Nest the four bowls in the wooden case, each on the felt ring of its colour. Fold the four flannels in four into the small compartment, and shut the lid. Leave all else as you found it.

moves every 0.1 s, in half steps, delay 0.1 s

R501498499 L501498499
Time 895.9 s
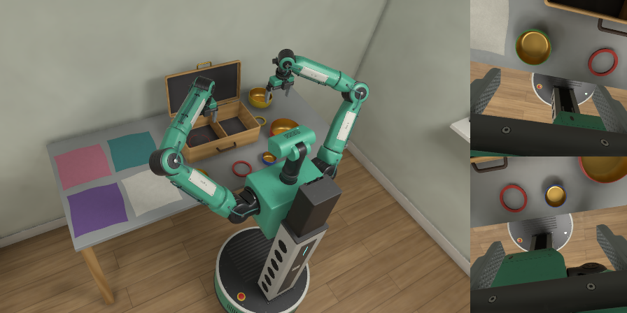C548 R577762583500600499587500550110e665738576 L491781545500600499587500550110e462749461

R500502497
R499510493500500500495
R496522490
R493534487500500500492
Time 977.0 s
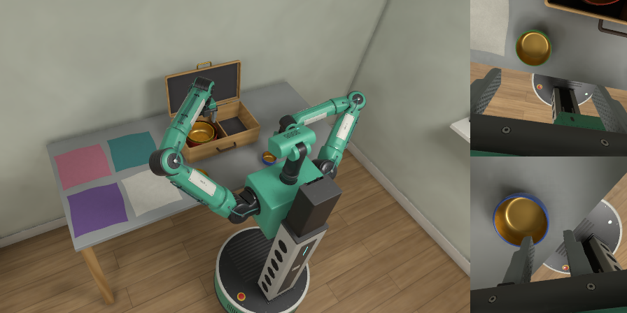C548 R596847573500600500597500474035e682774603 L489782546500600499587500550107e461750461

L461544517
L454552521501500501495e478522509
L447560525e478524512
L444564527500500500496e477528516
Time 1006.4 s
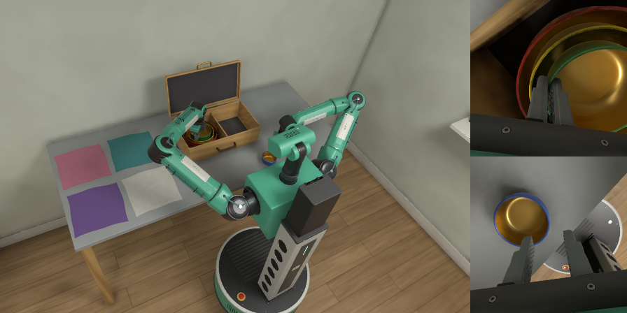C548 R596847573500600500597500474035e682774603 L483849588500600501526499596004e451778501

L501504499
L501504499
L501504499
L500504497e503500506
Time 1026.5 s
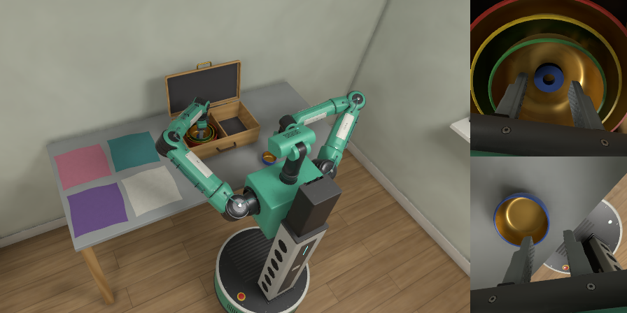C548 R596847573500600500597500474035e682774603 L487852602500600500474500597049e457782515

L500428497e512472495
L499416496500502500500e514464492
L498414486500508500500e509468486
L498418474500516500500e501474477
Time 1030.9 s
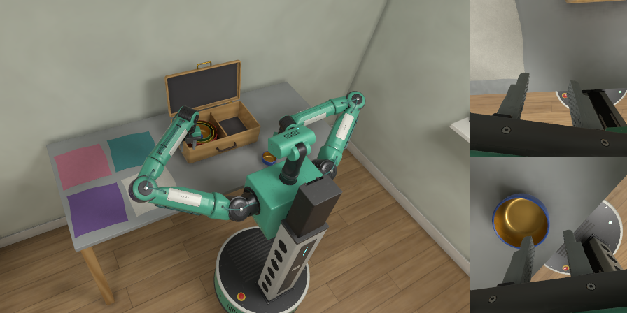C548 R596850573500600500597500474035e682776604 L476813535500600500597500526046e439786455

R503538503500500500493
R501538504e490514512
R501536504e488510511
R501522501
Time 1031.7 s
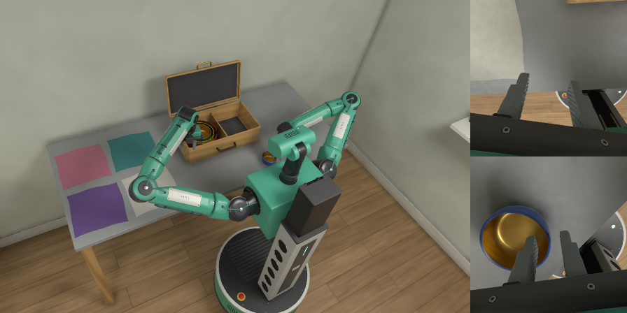C548 R596861575500600500597500474027e679780607 L476813535500600500597500526046e439786455

hold
hold
hold
R501498499500500500476
hold
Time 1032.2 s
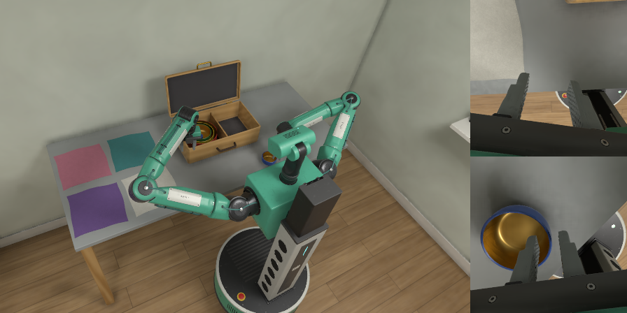C548 R596861575500600500597500474014e679779607 L476813535500600500597500526046e439786455

hold
hold
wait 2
R501494499
R501488499
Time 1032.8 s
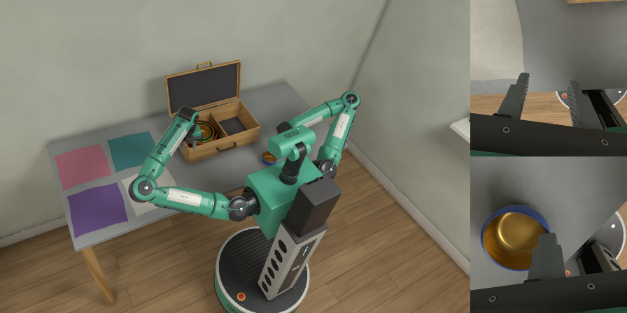C548 R596860575500600500597500474000e679779607 L476813535500600500597500526046e439786455

R501480499
R501472499
R503462500
R501452499
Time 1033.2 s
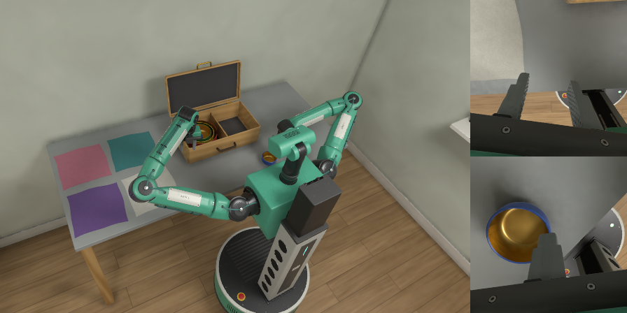C548 R596854575500600500597500474000e681778605 L476813535500600500597500526046e439786455

R499444499e509478483
R493436501e505472482
R483430505e493470487
R471428507e479468492
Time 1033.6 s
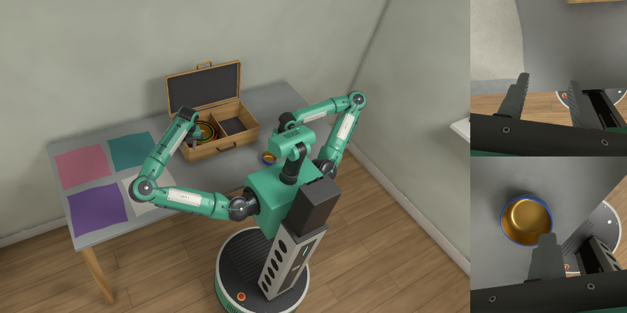C548 R594840576500600500597500474000e682772601 L476813535500600500597500526046e439785455

R460430510e465466494
R451434512e458464495
R444440513
R440448514
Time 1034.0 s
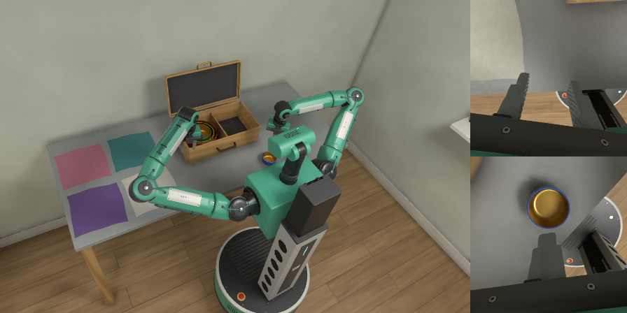C548 R583826578500600499597500474000e673764600 L476813535500600500597500526046e439786455

R434460517
R430470518
R424482518e428480504
R423490519e425484504
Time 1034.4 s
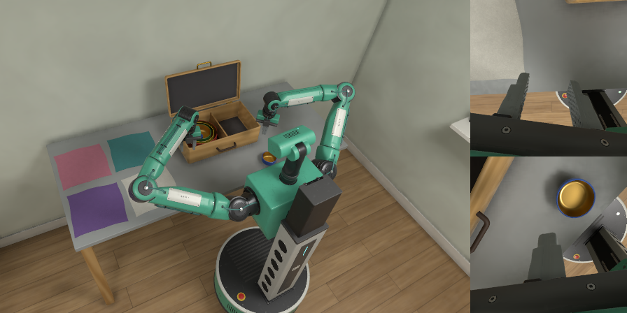C548 R567819583500600499597499474000e658759601 L476813535500600500597500526046e439786455

R421496521e425492507
R421498521e425496507
R421500521e425500504
R423500519e426504502
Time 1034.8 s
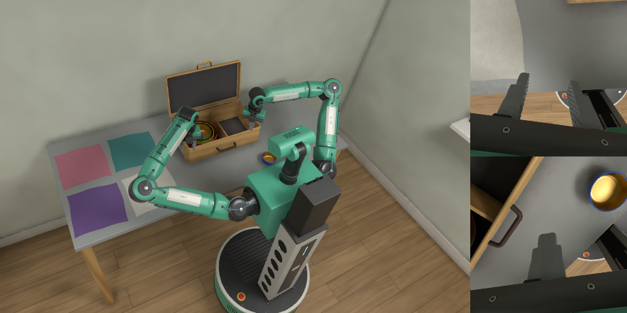C548 R549819587500600499597499474000e641758602 L476813535500600500597500526046e439786455

R423498519500500503500e426506500
R424498521
R424498521
R421498521501500501500
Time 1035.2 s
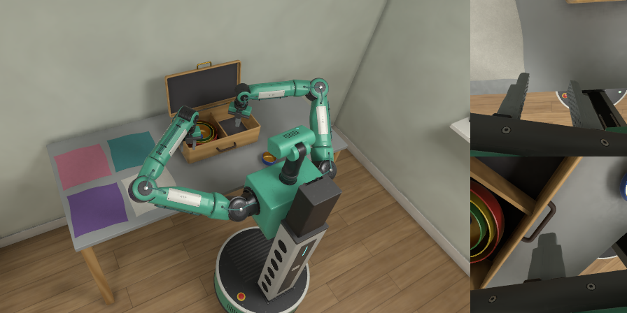C548 R534819592500600499597500474000e629759602 L476813535500600500597500526046e439786455

R421498521
R424498521
R424498521e423516484
R423500519e422518480
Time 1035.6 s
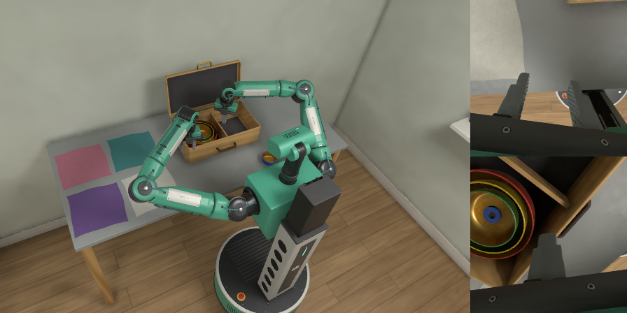C548 R514819597500600499597500474000e608763599 L476813535500600500597500526046e439785455

R424508521
R431518520
R448536515
R469550507
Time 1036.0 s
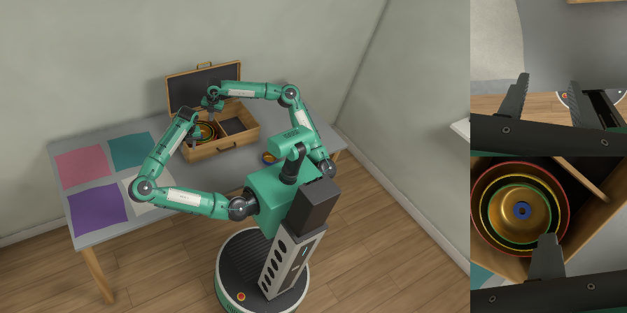C548 R499824601500600500597500474000e593769595 L476813535500600500597500526046e439785455

R487552504
R499546501
R503538500500500503500
R504530499
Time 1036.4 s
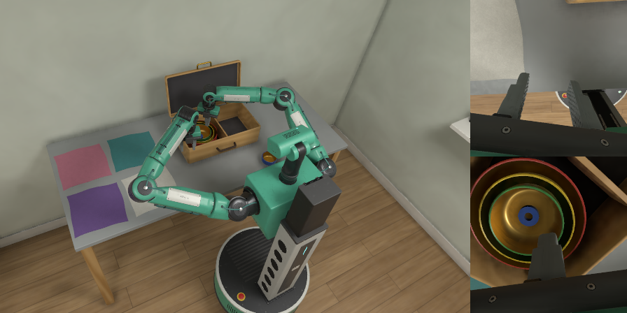C548 R497833602499600500597501474000e591773597 L476813535500600500597500526046e439785455

R504520499
R501512499
hold
hold
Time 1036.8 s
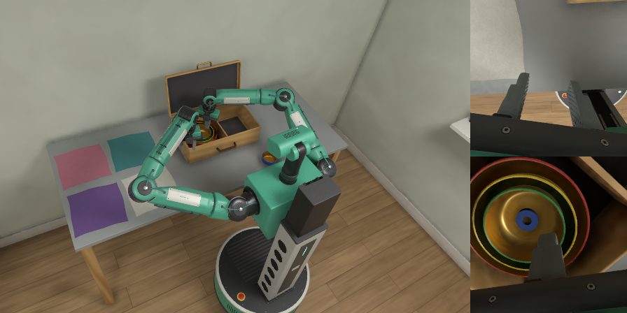C548 R496838601499600500597501474000e591776598 L476813535500600500597500526046e439785455

R504498499
hold
hold
R504492499e497494494
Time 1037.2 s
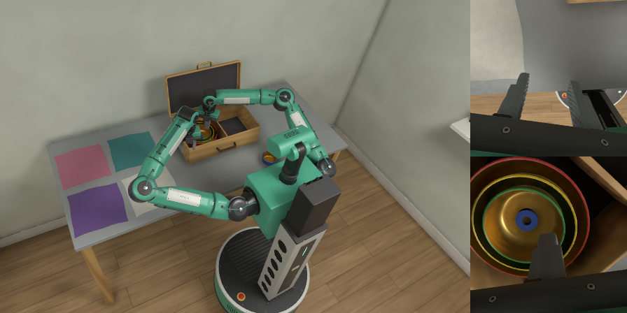C548 R497838601499600500597501474000e591776598 L476813535500600500597500526046e439785455

R509486498500500500510
R514478495500500500507
R523472495500500500509
R533466492
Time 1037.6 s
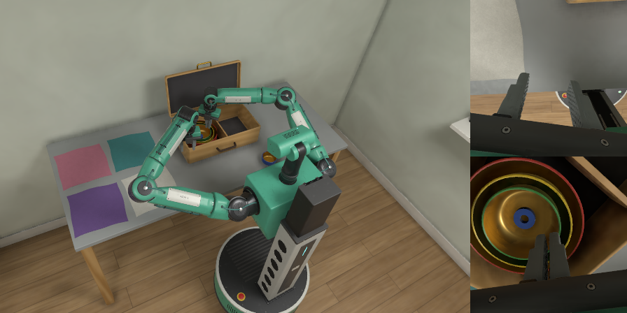C548 R498835601499600500597501474004e592773598 L476813535500600500597500526046e439785455

R544464486500500500503
R562472484
R576484479500500500503
R586492478
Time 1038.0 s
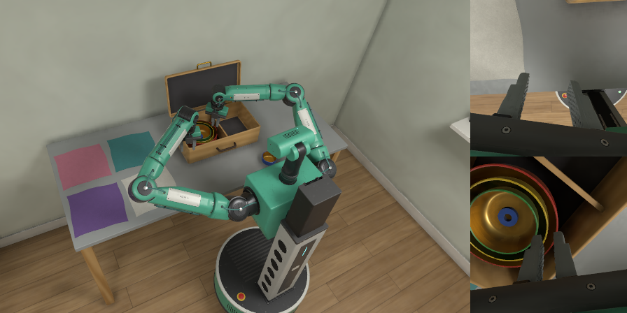C548 R512828597499600500597501474016e606766601 L476813535500600500597500526046e439785455

R587496477499500499503e574478513
R589498476
R590498474500500500503
R592500476
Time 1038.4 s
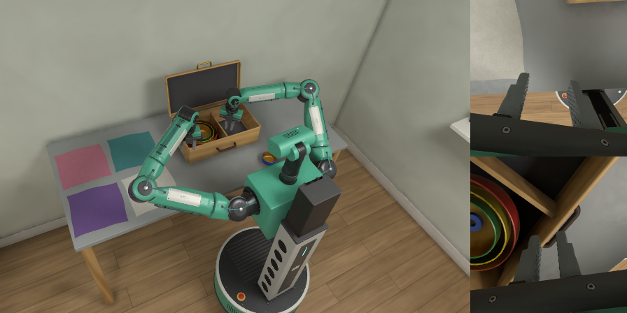C548 R530828592498600500597502474022e624762603 L476813535500600500597500526046e439785455

R593498477500500497503
R590498477e575492502
R589498476499500499503e577494498
R592502476e579500498
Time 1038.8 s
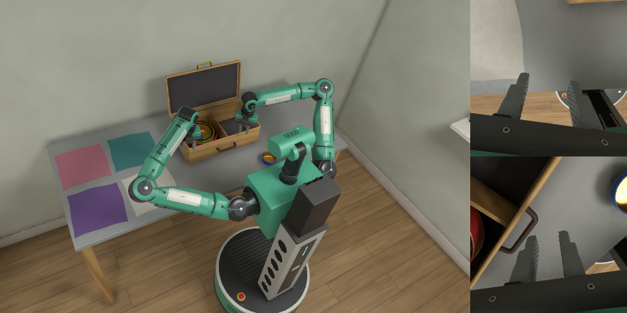C548 R550828587499600500597501474028e642760604 L476813535500600500597500526046e439786455

R590506477499500499503e578506499
R586516478e571512500
R579532479e565518503
R566548483e549522506
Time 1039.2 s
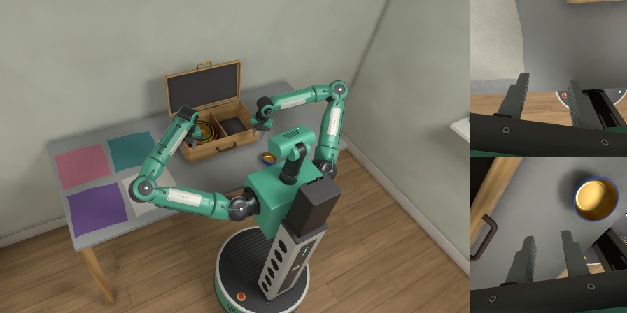C548 R568832582499600500597501474031e658762604 L476813535500600500597500526046e439786455

R549560488
R530562491
R517556495
R510546496
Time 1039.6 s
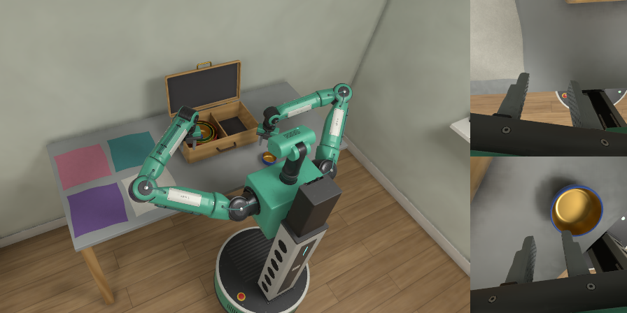C548 R576845580500600499597500474031e663768607 L476813535500600500597500526046e439785455

R507536496e493510507
R506524497
R503512497
hold
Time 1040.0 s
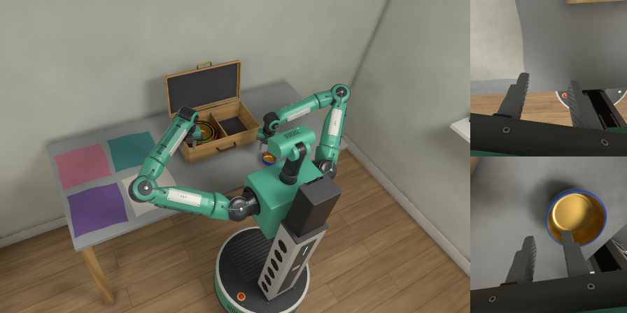C548 R577851580500600499597500474031e662769608 L476813535500600500597500526046e439786455

R501500499
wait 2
R503504500
R503510500
R500516500
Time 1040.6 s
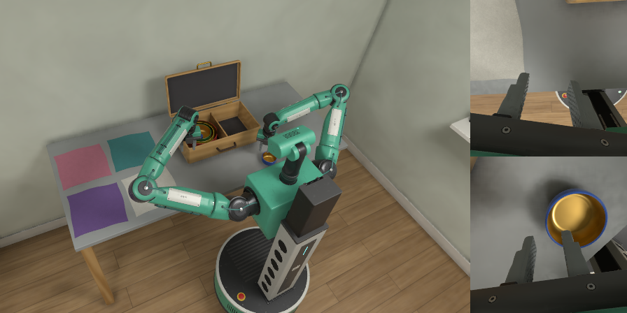C548 R577853580500600499597500474031e662770608 L476813535500600500597500526046e439786455

R499524499500500500496
R500534497
R501536499
R501534499e487510509
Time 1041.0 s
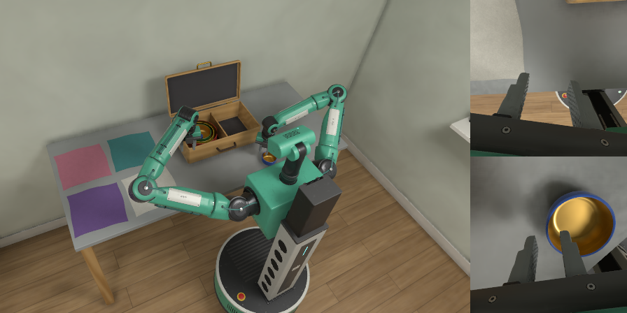C548 R577860580500600499597500474027e659773610 L476813535500600500597500526046e439786455

R501528499501500501497
R501518499
R501512499500500500500
hold
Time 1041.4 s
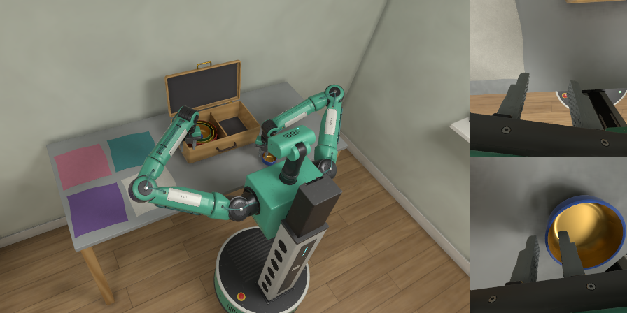C548 R577865580500600500597500474024e657774611 L476813535500600500597500526046e439785455

hold
hold
R501498499500500500476
hold
hold
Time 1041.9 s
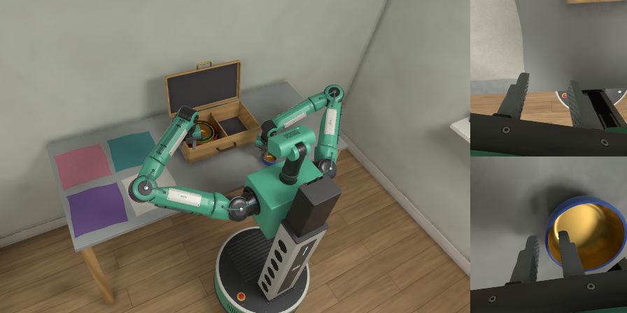C548 R577865580500600500597500474008e657774611 L476813535500600500597500526046e439785455

hold
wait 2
R501496499
R501490499
R503480497
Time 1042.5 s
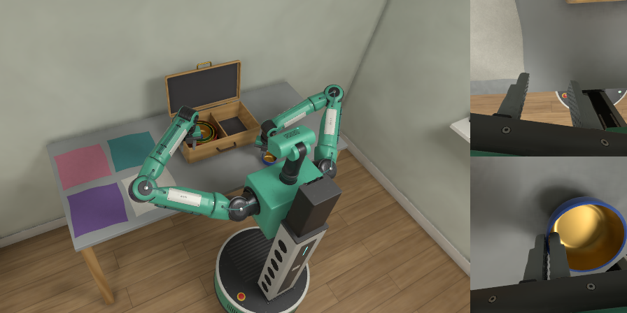C548 R577864580500600500597500474005e657774611 L476813535500600500597500526046e439786455

R503470497
R503458497
R503450497e516480485
R502442496e516476482
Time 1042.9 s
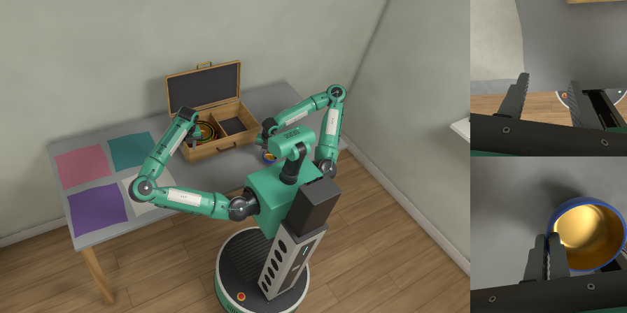C548 R577858580500600500597500474005e659772610 L476813535500600500597500526046e439785455

R499434496e514476482
R489428500e502474485
R477424502e489472485
R466426504e477472486
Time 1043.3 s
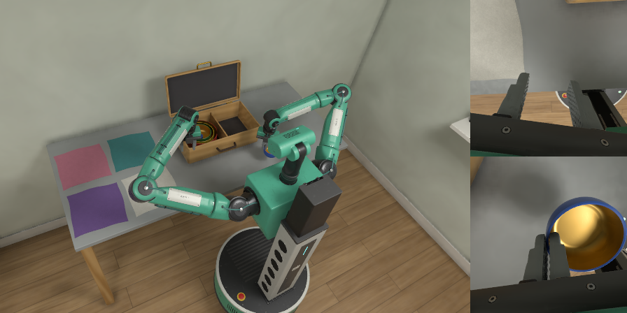C548 R576844579500600500597500474004e662767606 L476813535500600500597500526046e439785455

R456430505e465474489
R447436508500498500500e457476491
R442444510500494500500
R434456511500490500500
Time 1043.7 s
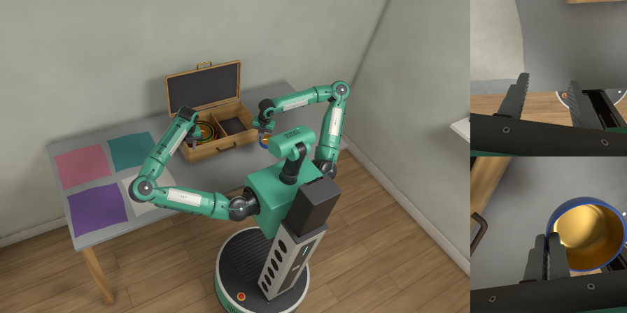C548 R566829581500600499597500475005e655760603 L476813535500600500597500526046e439785455

R427468512500488500500
R423482514501484501500
R423492516501482501500e422502501
R423498516500482500500e422506498
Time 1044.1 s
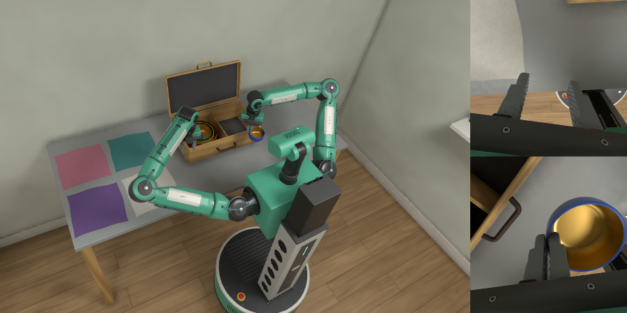C548 R547822584500600499599500486005e636759603 L476813535500600500597500526046e439785455

R423500516500480500500
R420498516501480501500
R423498516501480501500
R423500516500480500500
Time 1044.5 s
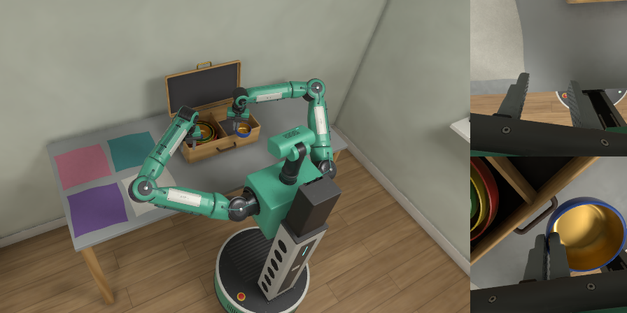C548 R529822588501600499600499501005e620762603 L476813535500600500597500526046e439786455

R423500516500480500500
R421498518503482500500e421518482
R420498516501482501500e420518478
R421498515501480501500
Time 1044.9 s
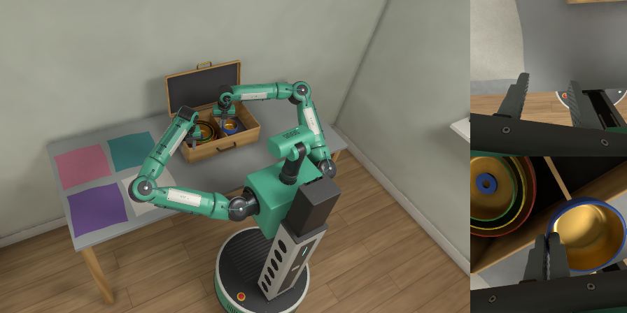C548 R512822592501600500599499516005e602767599 L476813535500600500597500526046e439785455

R423500516500480500500
R424500518500480500500
R421500518501482501500
R423506516503482500500
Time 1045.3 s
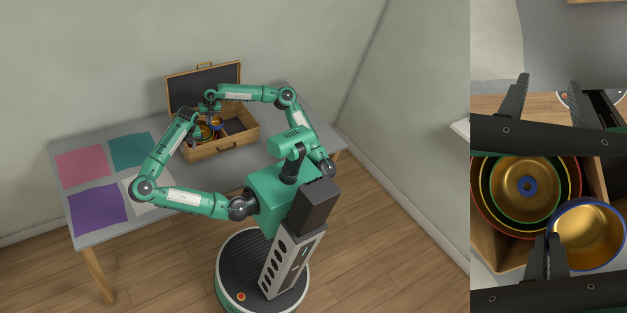C548 R494823596501600499595499531005e584774592 L476813535500600500597500526046e439785455

R430518515503482500500
R449536512501486501500
R470550509501492501500
R488552505
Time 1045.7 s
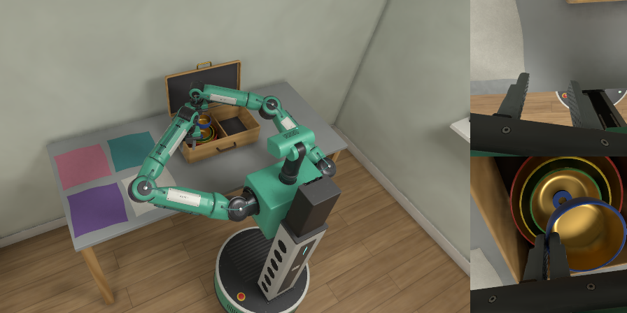C548 R480828599501600500591499541005e573782586 L475813535500600500597500526046e439785455

R499546501
R504536499500500500500
R503530497
R503518497
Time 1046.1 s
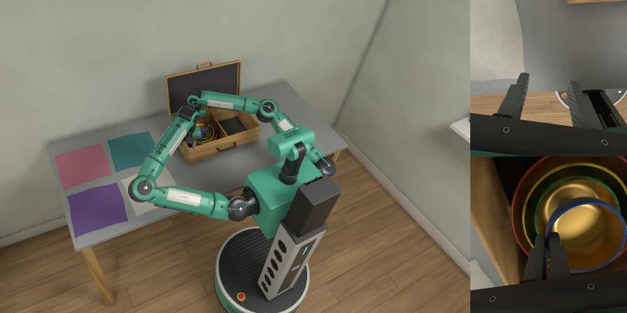C548 R479839599501600500591499542005e571788588 L476813535500600500597500526046e439785455

R504510499
R504504499
hold
hold
